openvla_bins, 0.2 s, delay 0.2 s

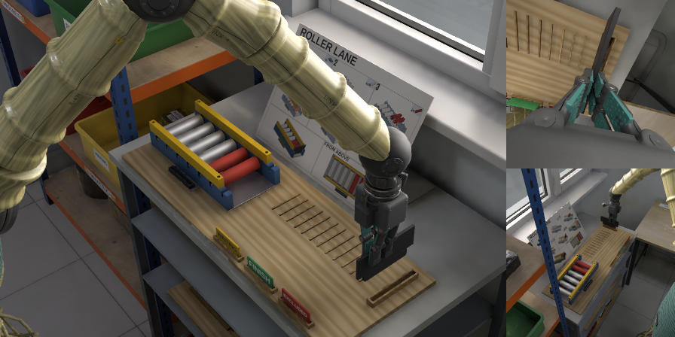R 229 151 1399, 5 77 63, 61 48 -63, 6. Camera 1128, -5 -78 -63

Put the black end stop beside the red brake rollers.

103 109 147 128 128 128 0
